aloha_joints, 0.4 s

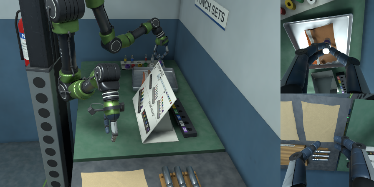R joints 44 -7 138 -15 -94 -162, 307 -477 1098, 0 0 -100, -37 93 0, 34, tips 0 -26 146, 12 25 147, -12 25 147. L joints 45 14 94 30 -81 131, 480 537 984, -1 0 -100, 99 -12 -1, 9, tips 0 13 145, 12 -12 146, -12 -14 147. Torso joints 759. Base. Camera 453 -1310 1798, -5 85 -52, 100 8 4
[0.778, 0.237, 1.632, 0.530, -1.420, 2.283, 0.07, 0.000, 0.013, 0.145, 0.012, -0.012, 0.146, -0.012, -0.014, 0.147, 0.766, -0.118, 2.409, -0.270, -1.634, -2.828, 0.27, 0.000, -0.026, 0.146, 0.012, 0.025, 0.147, -0.012, 0.025, 0.147, 0.759, 0.000, 0.000, 0.000]

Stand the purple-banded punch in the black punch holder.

[0.632, 0.257, 1.614, 0.583, -1.492, 2.176, 0.00, 0.000, -0.001, 0.139, 0.012, 0.000, 0.141, -0.012, 0.001, 0.141, 0.767, -0.119, 2.409, -0.269, -1.633, -2.829, 0.27, 0.000, -0.026, 0.146, 0.012, 0.025, 0.147, -0.012, 0.026, 0.147, 0.759, 0.000, 0.000, 0.000]
